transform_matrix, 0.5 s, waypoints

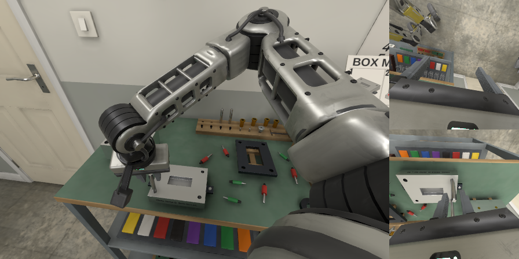R 381 -134 97, 25 -16 -96, 54 84 0, 27. L 335 260 223, 0 0 -100, 72 69 0, 110. Base. Head -40 36. Camera 107 -56 441, 62 -51 -59, -64 -77 0
right matrix: -0.806 0.537 0.250 0.381 0.513 0.844 -0.158 -0.134 -0.295 0.001 -0.955 0.097; gripper: 0.027
left matrix: -0.695 0.719 0.001 0.335 0.719 0.695 -0.002 0.260 -0.002 0.000 -1.000 0.223; gripper: 0.110
base: 0.000 0.000 0.000
head: -0.690 0.634

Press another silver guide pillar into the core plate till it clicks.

right matrix: -0.726 0.649 0.227 0.397 0.621 0.760 -0.191 -0.184 -0.297 0.002 -0.955 0.134; gripper: 0.030
left matrix: -0.695 0.719 0.002 0.335 0.719 0.695 -0.002 0.260 -0.003 0.000 -1.000 0.223
